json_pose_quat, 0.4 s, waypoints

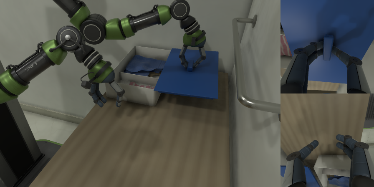R 482 64 132, 17 1 -99, -98 5 -17, 46, tips 0 -32 145, 12 31 147, -12 31 146. L 705 405 146, 0 0 -100, 100 4 0, 15, tips 0 17 144, 12 -15 146, -12 -15 146. Base. Camera 774 -431 574, -28 76 -58, 94 34 -1
{"right": {"position": [0.482, 0.064, 0.132], "rotation": [0.064, -0.686, 0.722, -0.056], "gripper": 0.046, "thumb": [0.000, -0.032, 0.145], "index": [0.012, 0.031, 0.147], "middle": [-0.012, 0.031, 0.146]}, "left": {"position": [0.705, 0.405, 0.146], "rotation": [0.001, 0.693, 0.721, 0.002], "gripper": 0.015, "thumb": [0.000, 0.017, 0.144], "index": [0.012, -0.015, 0.146], "middle": [-0.012, -0.015, 0.146]}, "base": [0.000, 0.000, 0.000]}

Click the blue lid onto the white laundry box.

{"left": {"position": [0.543, 0.429, 0.154], "rotation": [0.002, 0.698, 0.717, 0.002], "gripper": 0.001, "thumb": [0.000, -0.014, 0.126], "index": [0.012, 0.011, 0.132], "middle": [-0.012, 0.012, 0.133]}}
